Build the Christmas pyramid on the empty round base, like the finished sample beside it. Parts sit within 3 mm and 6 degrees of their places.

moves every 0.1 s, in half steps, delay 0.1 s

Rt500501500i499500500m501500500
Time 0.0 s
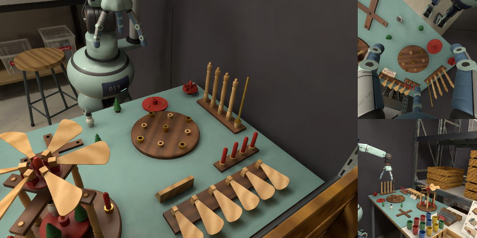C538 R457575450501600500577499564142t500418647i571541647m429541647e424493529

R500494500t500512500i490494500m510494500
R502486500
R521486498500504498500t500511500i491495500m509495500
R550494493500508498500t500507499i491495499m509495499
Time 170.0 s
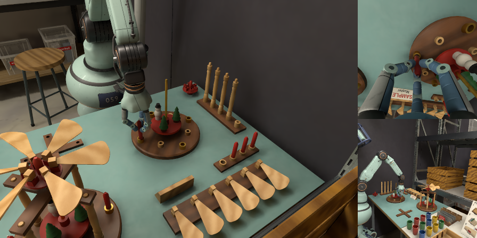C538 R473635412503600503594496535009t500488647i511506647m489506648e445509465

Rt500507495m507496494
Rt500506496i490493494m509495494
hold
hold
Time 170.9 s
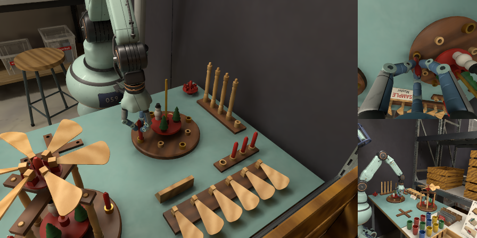C538 R473635412503600503594496535009t500488646i510507647m488507646e445509465

R500496500512500505500
R500500498514500505500
R498500498514502505500
hold
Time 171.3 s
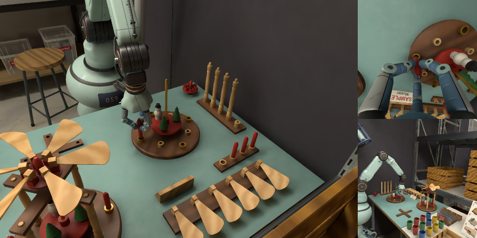C538 R473634413500599510594496534009t500488646i510507647m488507646e446511463

R500500500502500502500
hold
hold
hold
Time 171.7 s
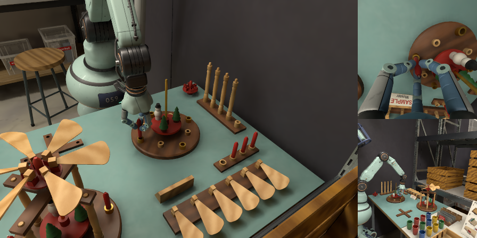C538 R472634413498599514594497534009t500488646i510507647m488507646e447512462

hold
R502502502
R502506502
R502510500
R500512500
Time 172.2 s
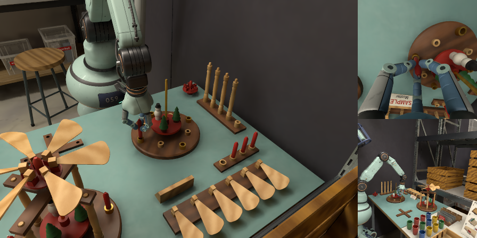C538 R473635413498599514594497534009t500488646i510507647m488507646e447512462

R500512500
R500512500
R500512500
R500512500
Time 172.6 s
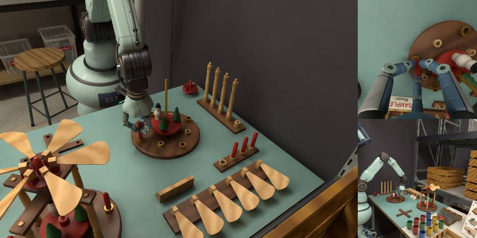C538 R473637413498599514594497534009t500488646i510507647m488506646e448513460

R500510500
R500508500
R500508500
hold
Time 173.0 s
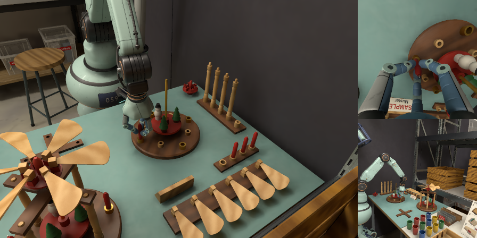C538 R473639413498599514594497534009t500488646i510507647m488506646e448514459

R500500500
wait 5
Rt500497500i503502500m498501500
Rt500490500i509505500m491505500
Rt500486499i509505499m492505499
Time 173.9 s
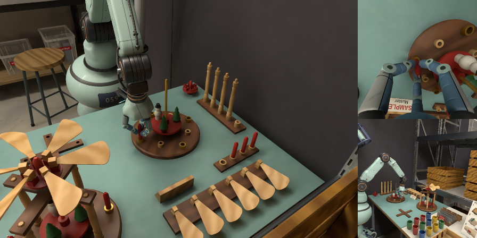C538 R473640413498599514594497534011t500487646i511507646m487507646e448514459

Rt500489500i509505500m491505499
Rt500499500i502501500m499501500
Rt500504501i499499500m502499501
Rt500505501i497498501m504498502
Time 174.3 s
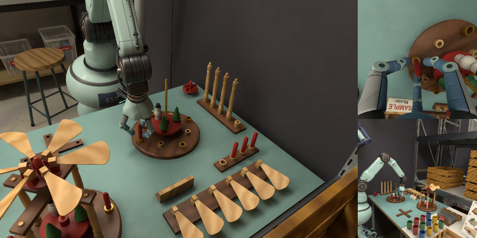C538 R473640413498599514594497534030t500476645i519512646m480511645e448514459

Rt500503501
hold
hold
hold
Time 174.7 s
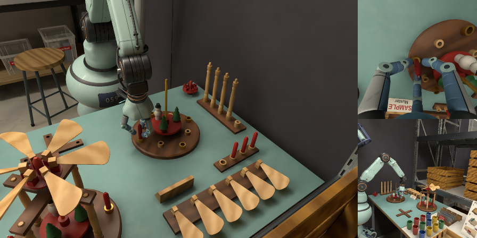C538 R473640413498599514594497534023t500481647i517510647m483509647e448514459

hold
R500484500t500498500i502501500m499501500
R500464502
R500444502
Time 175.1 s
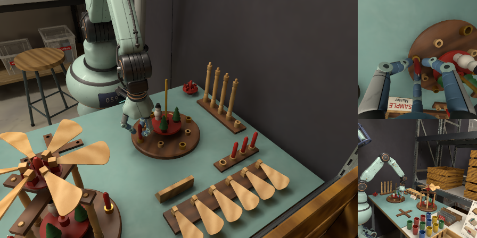C538 R473637413498599514594497534024t500480647i517510647m483510647e448514460

R502436500
R510452493498498500500
R525472484
R554486465498496500500
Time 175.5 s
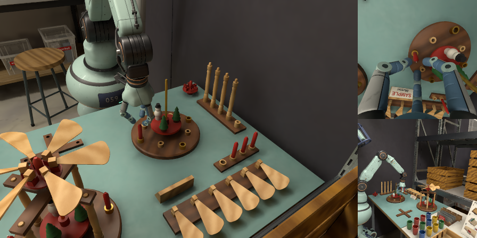C538 R474626412498599513594497535026t500479647i518511647m482510647e445509465

R585490449496492500500
R606496441494490498500
R614498437494488498500
R620500448494488498500
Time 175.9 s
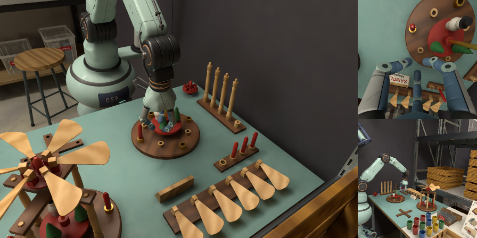C538 R493624401498599510591498540026t500479647i518511647m482510647e453516460

R625500460492490495500
R630500478492488495500
R633500492492488497500
R630500506492490497500
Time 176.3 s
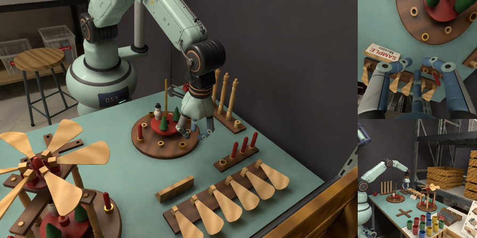C538 R521624394499600505587499549026t500479647i518511647m482510647e466530453

R619502516494490496500
R601502516496492496500
R581504513496494498500
R556508508496496498500
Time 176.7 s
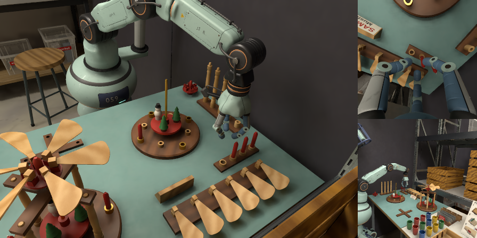C538 R545624396500600502584499554026t500479647i518511647m482510647e480545453

R538510506496496498500
R520512503
R508516501
R500512498
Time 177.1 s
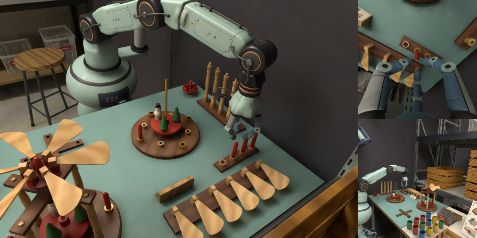C538 R552627397500600500583500556026t500479647i518511647m482510647e486553454

R498506500
hold
hold
hold
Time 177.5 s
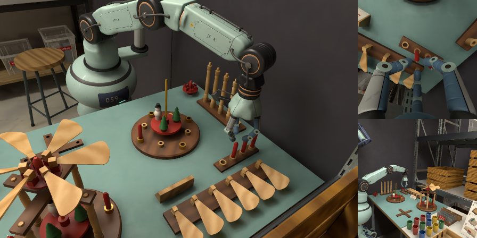C538 R552628397501600500583500556026t500479647i518511647m482510647e486553454

R498510500502500500500
R496524500
R498542500
R500554500
R500548500
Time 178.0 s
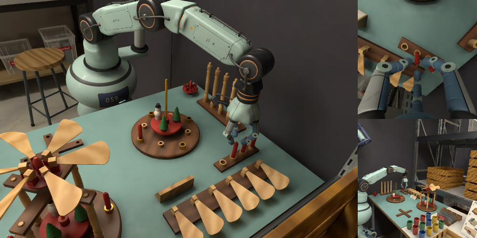C538 R551633397501600501583499556026t500479647i518511647m482510647e486554453

R500532500
R500516500
hold
hold
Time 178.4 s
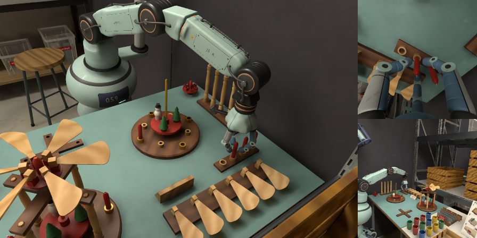C538 R551640398500600501583499556026t500479647i518511647m482510647e487557452

hold
Rt500510500i492495500m508496500
hold
Rt500508500m507496500
hold
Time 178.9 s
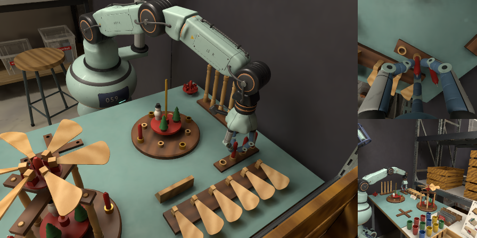C538 R551640397501600501583499556012t500487647i513507647m488508647e487557452

Rt500502500i496498499m503497499
Rt500503499i494497497m505496498
Rt500505498i492496496m506496497
Rt500506498i491495495m507495496
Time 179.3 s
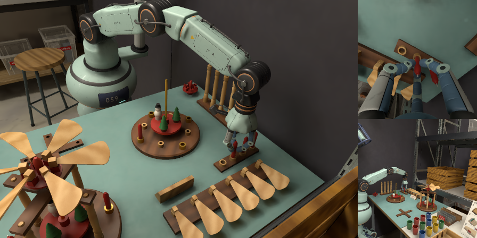C538 R551640397501600501583499556010t500487647i512507648m488506648e487557452

Rt500507497i490495494m508495495
Rt500507496i489494493m509495494
hold
hold
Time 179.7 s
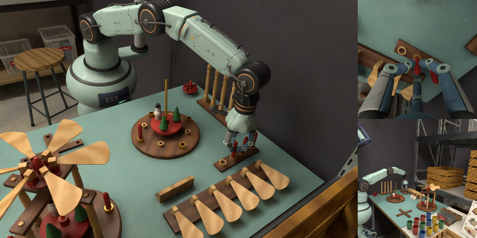C538 R551640397501600501583499556009t500488647i511506647m489506647e487557452

R500488500
R500474500
R498466500
R494466502
